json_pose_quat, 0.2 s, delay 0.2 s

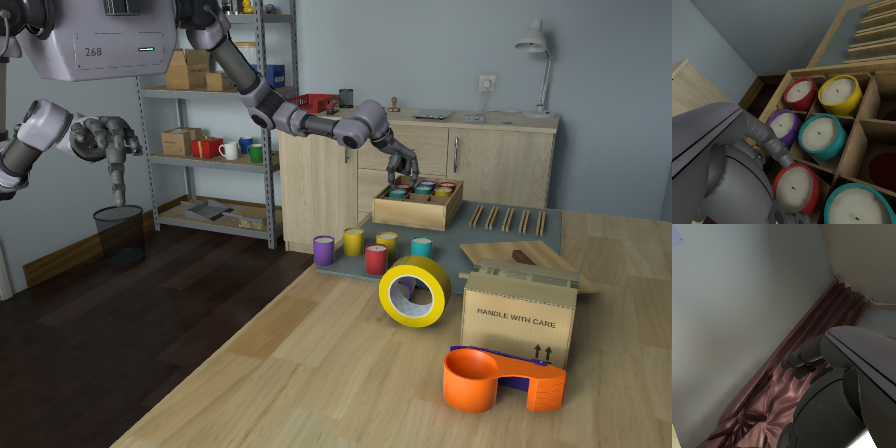R 475 -245 296, 80 -29 -53, 53 -7 84, 96, tips 15 -12 123, 26 105 124, 5 106 125, -16 106 122, -40 102 103. L 415 600 73, 0 -1 -100, -32 -95 1, 25, tips 15 -19 124, 23 -73 125, 5 -45 63, -12 -43 56, -28 -41 50. Base. Camera 1226 -632 496, -61 71 -35, 76 65 -2
{"right": {"position": [0.475, -0.245, 0.296], "rotation": [0.412, 0.687, 0.541, 0.256], "gripper": 0.096, "thumb": [0.015, -0.012, 0.123], "index": [0.026, 0.105, 0.124], "middle": [0.005, 0.106, 0.125], "ring": [-0.016, 0.106, 0.122], "little": [-0.040, 0.102, 0.103]}, "left": {"position": [0.415, 0.600, 0.073], "rotation": [0.005, 0.986, -0.164, 0.002], "gripper": 0.025, "thumb": [0.015, -0.019, 0.124], "index": [0.023, -0.073, 0.125], "middle": [0.005, -0.045, 0.063], "ring": [-0.012, -0.043, 0.056], "little": [-0.028, -0.041, 0.050]}, "base": [0.000, 0.000, 0.000]}

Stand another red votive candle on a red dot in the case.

{"left": {"position": [0.414, 0.600, 0.073], "gripper": 0.028, "thumb": [0.015, -0.017, 0.124], "index": [0.023, -0.074, 0.125]}}
